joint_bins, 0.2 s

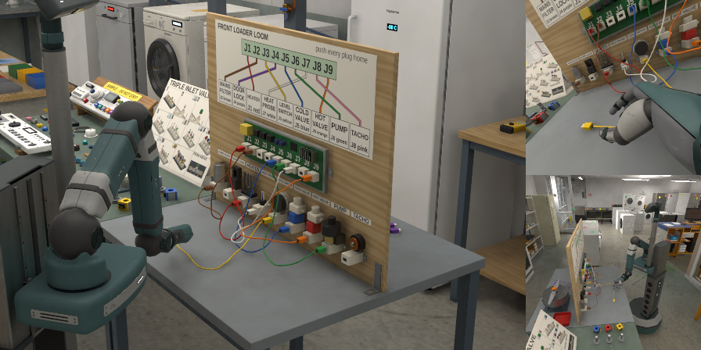R joints -89 52 124 -66 72, 29 577 55, -57 70 -44, 77 64 3, 18, tips 15 24 124, 16 70 125, 6 43 75. Torso joints 668. Base. Camera 927 -1402 995, -28 90 -33, 95 30 -1

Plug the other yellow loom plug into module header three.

124 131 110 144 131 47 128 128 128 128 128 128 128 128 128 128 128 128 128
